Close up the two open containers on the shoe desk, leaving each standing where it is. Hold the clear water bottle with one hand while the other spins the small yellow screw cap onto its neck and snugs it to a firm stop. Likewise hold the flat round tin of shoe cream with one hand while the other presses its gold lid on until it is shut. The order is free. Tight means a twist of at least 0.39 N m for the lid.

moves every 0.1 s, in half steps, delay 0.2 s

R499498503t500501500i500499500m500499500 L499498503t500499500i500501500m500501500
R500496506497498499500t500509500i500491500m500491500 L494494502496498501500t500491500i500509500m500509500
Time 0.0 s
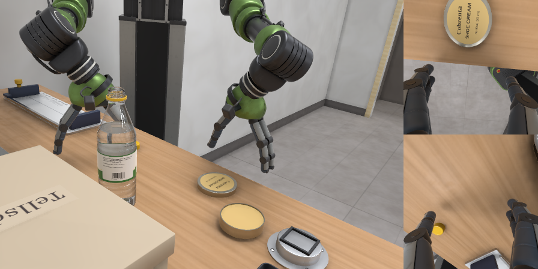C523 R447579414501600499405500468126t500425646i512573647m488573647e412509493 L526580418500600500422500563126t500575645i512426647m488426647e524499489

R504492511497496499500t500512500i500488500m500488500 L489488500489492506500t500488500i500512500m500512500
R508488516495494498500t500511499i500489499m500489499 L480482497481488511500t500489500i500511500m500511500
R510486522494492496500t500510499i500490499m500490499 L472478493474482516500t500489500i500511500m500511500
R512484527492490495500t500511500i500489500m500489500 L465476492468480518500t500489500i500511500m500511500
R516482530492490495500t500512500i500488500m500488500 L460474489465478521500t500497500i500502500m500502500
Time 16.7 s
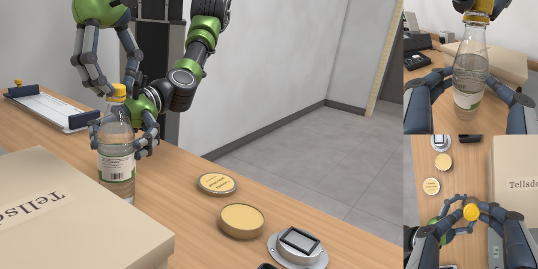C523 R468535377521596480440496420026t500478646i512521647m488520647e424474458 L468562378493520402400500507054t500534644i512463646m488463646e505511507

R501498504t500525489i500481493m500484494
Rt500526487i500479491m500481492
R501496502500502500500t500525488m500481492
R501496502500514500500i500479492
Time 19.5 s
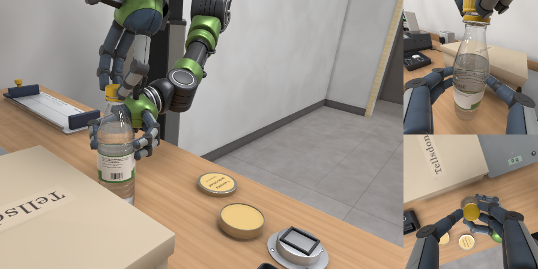C523 R469536377474596485442497581027t500477645i512522647m488521646e434491476 L468562378493520402400500508053t500534644i512464646m488464646e505511507

Rt500494500i500506500m500506500
Rt500494500
Rt500496500
hold
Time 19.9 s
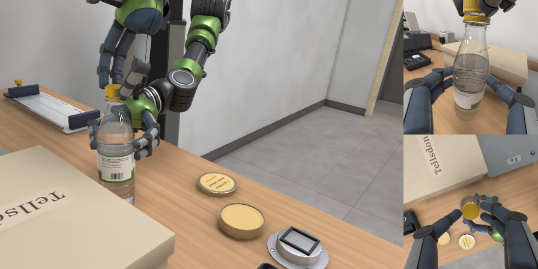C523 R469536377474595485442497581038t500472645i512527647m488526646e434491476 L469562378493520402400500507054t500534644i512464646m488464646e505511507

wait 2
R498500501502496499500
R499500503503476497500
R497498503505450496500
R495498504506424493500
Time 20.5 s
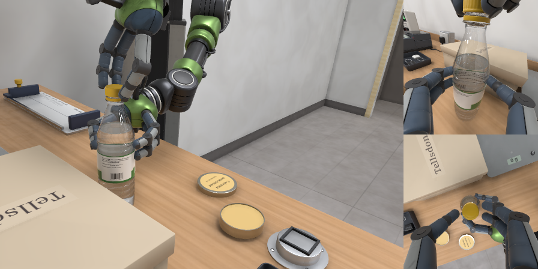C523 R469536377475596485437496577040t500471645i512528647m488527646e434492476 L469562378493520402400500507054t500534644i512464646m488464646e505511507

R494498502508408493500
R494498502508398493500
R496498500511396494500
R497496499511394496500
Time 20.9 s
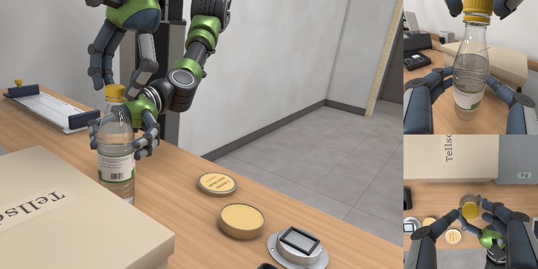C523 R469536377485597481411495545040t500471645i512528647m488527646e428493475 L468562378493520402400500507054t500534644i512464646m488464646e505511507

R497496499511392496500
R497496499512392498500
R498496501513394500500t500504500i500495500m500496500
R498496501511400500500
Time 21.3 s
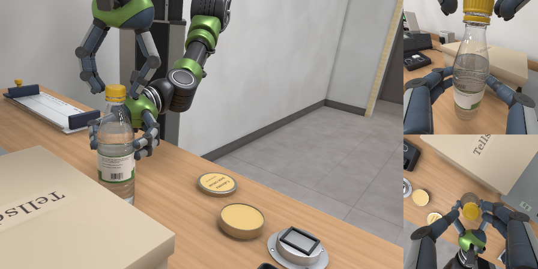C523 R469536377497598481401495489040t500471645i512528647m488527646e426486467 L468562378493520402400500507054t500534644i512464646m488464646e505511507

R501496502509412501500t500504500i500495500m500496500
R500496504507438502500t500504500i500495500m500496500
Rt500504500i500495500m500496500
Rt500504500i500495500m500496500
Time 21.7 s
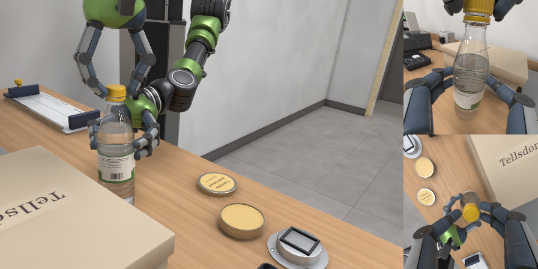C523 R469536376504599487418496443030t500475645i512522647m488523646e427470456 L468562378493520402400500507054t500534644i512464646m488464646e505511507

Rt500504500i500494500m500501500
R500498504500498500500t500504499i500496498m500497499
R500498504t500514494i500488495m500489496
Rt500518493i500485494m500484495
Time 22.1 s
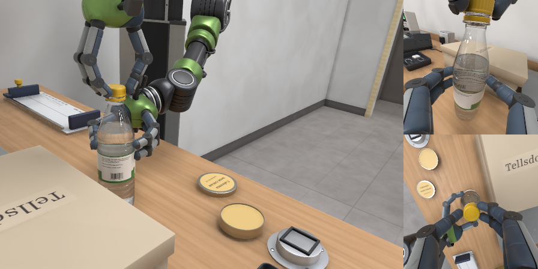C523 R469536377504599488422496438026t500478645i512520647m488522646e428466454 L468562378493520402400500507054t500534644i512464646m488464646e505511507

Rm500486495
Ri500485495m500485496
hold
R498494505t500517493i500485494m500485495
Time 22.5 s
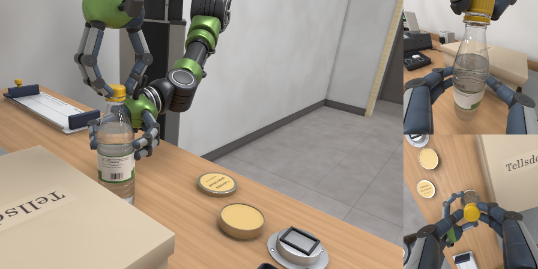C523 R469536377504599488422496437023t500480644i512519646m488521646e428465454 L468562378493520402400500507054t500534644i512464646m488464646e505511507

R496494508
Rt500518493i500484494m500484495
Rt500519492i500483493m500483494
Rt500522490i500481492m500481493
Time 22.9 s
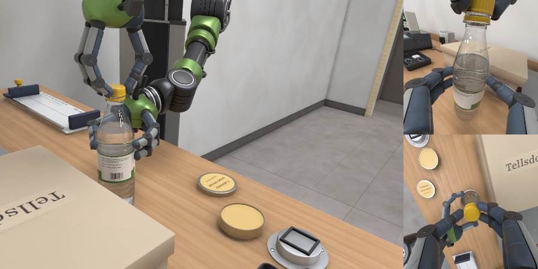C523 R469536377504599488422496438022t500480644i512519646m488520646e427467455 L468562378493520402400500507053t500534644i512464646m488464646e505511507

Rt500523489i500479491m500480492
R500494504
hold
R500494504500506500500
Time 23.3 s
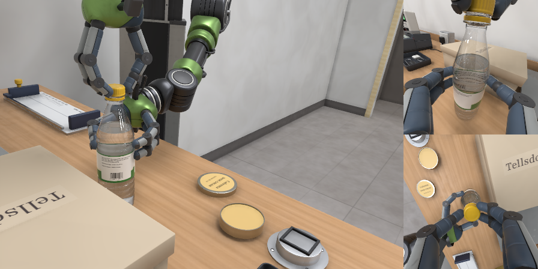C523 R469536377504599488422496438022t500481644i512519646m488520646e427467455 L468562378493520402400500508053t500534644i512464646m488464646e505511507

R500494504500514500500
R500494504500526500500
R500494504499536498500
R500494504499544498500
R500494504499546498500
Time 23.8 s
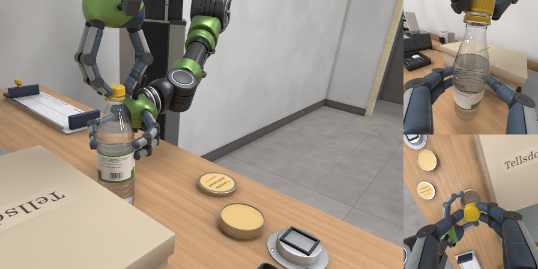C523 R469536377503599488416496446022t500481644i512518646m488520646e427472457 L468562378493520402400500508053t500534644i512464646m488464646e505511507

R501494504500548500500
R501494504500550500500
R501494504500550500500
R501494504499550498500
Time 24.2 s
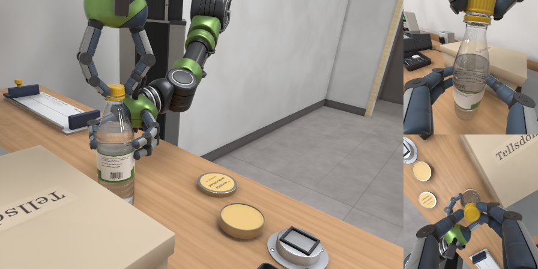C523 R469536377500599488405496469022t500481644i512518646m488520646e426479462 L468562378493520402400500508053t500534644i512464646m488464646e505511507

R501494502497550499500
R501494502497550499500
R501494502498550501500
R501494504500550500500
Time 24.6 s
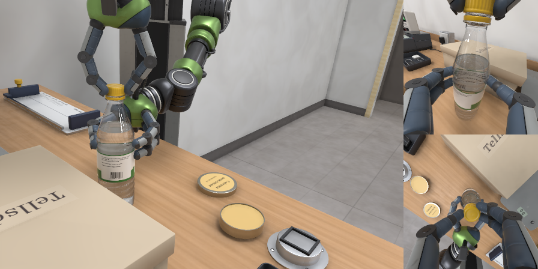C523 R469536377497599488400496496022t500481644i512518646m488520646e426484466 L468562379492520402400500508053t500534644i512464646m488464646e505511507

R501494504500550500500
R501494502499550498500
R501494502497550499500
R501494502498550501500
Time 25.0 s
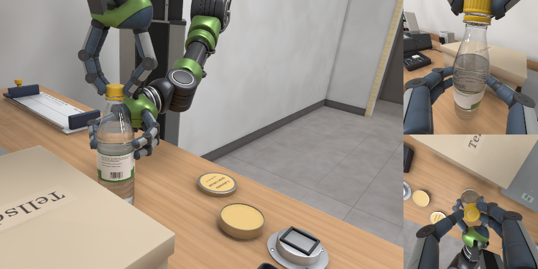C523 R469536377494599489402496519022t500481644i512518646m488520646e427487469 L468562379492520402400500508053t500534644i512464646m488464646e505511507

R501494502498546501500
R503494501500542500500
R503494501499532498500
hold
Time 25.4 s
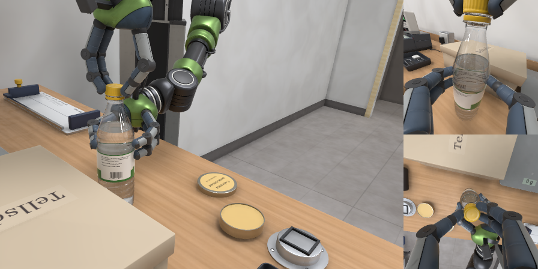C523 R469536377491599491410496543021t500481644i512518646m488520646e428489471 L468562379492520402400500508053t500534644i512464646m488464646e505511507

hold
R501494504498506501500
hold
Rt500522491m500479492
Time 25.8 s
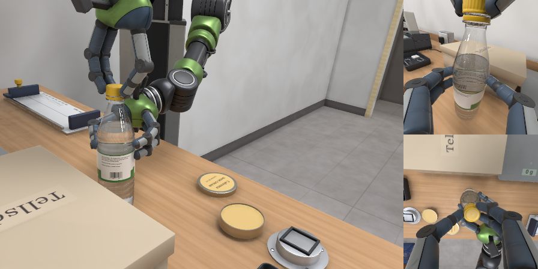C523 R469536377491599492415496552021t500481644i512518646m488520646e428490471 L468562379492520402400500508053t500534644i512464646m488464646e505511507

R501494502
R501494502500506500500
R501494502500514500500
R501494502500524500500
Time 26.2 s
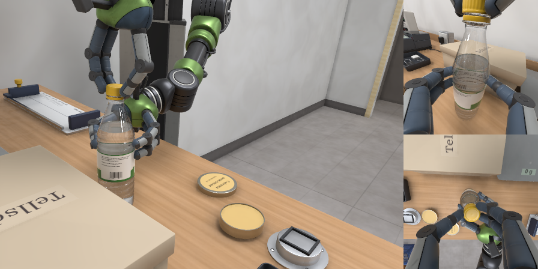C523 R469536377490599491415496552021t500481644i512517646m488520646e428490471 L468562379492520402400500509053t500534644i512464646m488464646e505511507

R501494502499532498500
R501494502499536498500
R501494502499534498500
R501494502500528500500 Lt500476495
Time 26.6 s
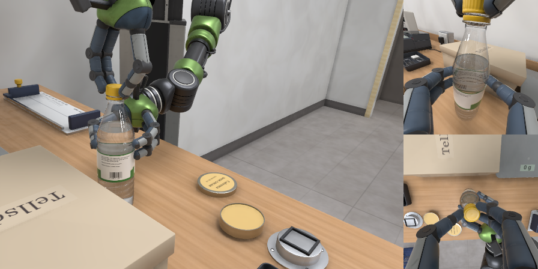C523 R469536377489599493421496561021t500481644i512517646m488520646e429490472 L468562379491520402400500509053t500534644i512464646m488464646e505511507

hold
Ri500482492m500479491
hold
hold
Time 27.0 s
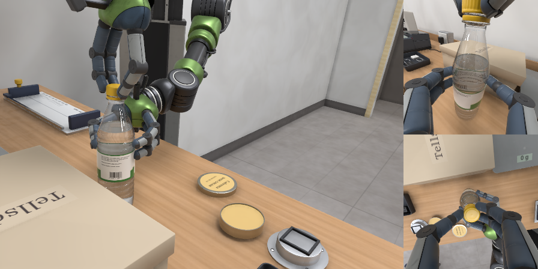C523 R469536377489599494429496571021t500480644i512516646m488520646e429490472 L468562379491520402400500509053t500534644i512464646m488464646e505511507

hold
R501494504t500512496i500491497m500489496 L503502501t500488498i500512498m500512498
Rt500500499i500499500m500499500 L503498501t500501500i500501500m500501500
Rt500499500i500501500m500501500 Lt500501500i500499500m500499500
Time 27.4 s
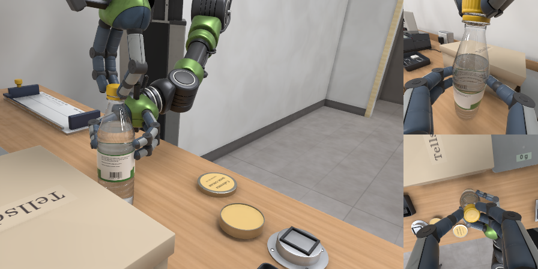C523 R469536377489599494430496571021t500480644i512516646m488520646e429490472 L468562379491520402400500509053t500534644i512463646m488464646e505511507

Rt500498500i500503500m500502500 L501498502t500502500i500498500m500498500
R500498504t500497500i500504500m500503500 Lt500502500i500497500m500497500
Rt500492500i500512499m500507499 Lt500508500i500493500m500492500
Rt500483501i500520500m500515500 Lt500518500i500485500m500485500
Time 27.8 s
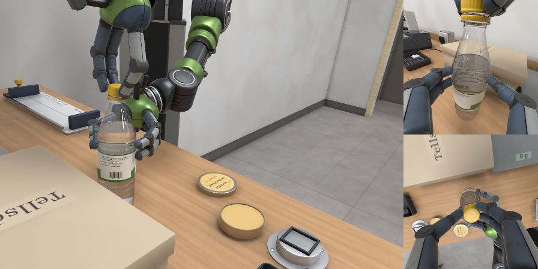C523 R469535377489599494430496572027t500477645i512519647m488523647e430490472 L469562378492521402400500508060t500538644i512461646m488461646e505511508

Rt500477501i500525500m500522500 Li500489500m500489500
Rt500474500i500526500m500526500 Lt500509501
Rt500479500i500522500m500522500 Lt500502501
Lt500499501
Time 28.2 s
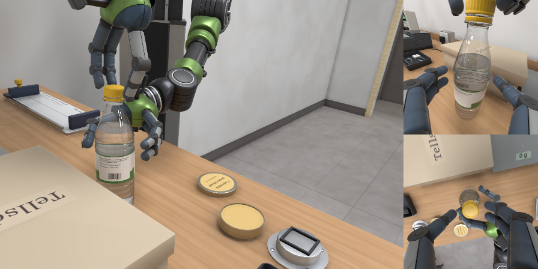C523 R469535377489599494431496572067t500457646i512541647m488541647e430490472 L469562379493521402400500507088t500554645i512448646m488449647e505511508

Rt500494500
hold
R498500501
hold
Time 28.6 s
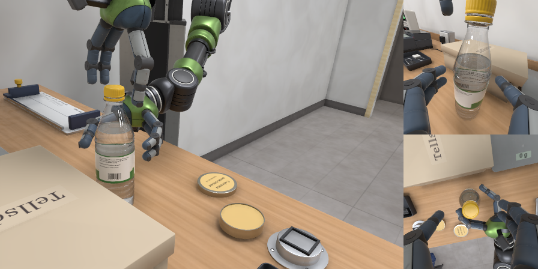C523 R469536377489599495431496572101t500440646i512558647m488558647e430490472 L469562378493521402400500507089t500554646i512448646m488448646e505511508

hold
hold
hold
R498468507498496501500 L503498535
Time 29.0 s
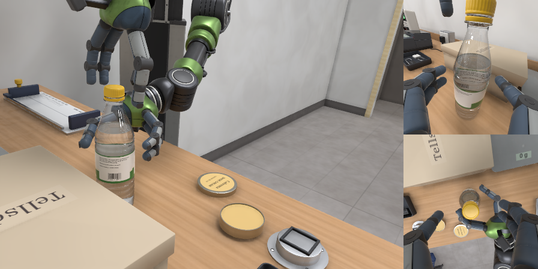C523 R469536377489599495431496572101t500440646i512558647m488558647e430490472 L469562379493521402400500507089t500554646i512448646m488448646e505511508

R499442513494490502500 L506498566502498499500
R494442530488474502500 L518500594508494499500
R490460548482458504500 L532498597517486500500
R484484555477448507500 L546498577528476500500
R479498553474444505500 L558498551539468501500
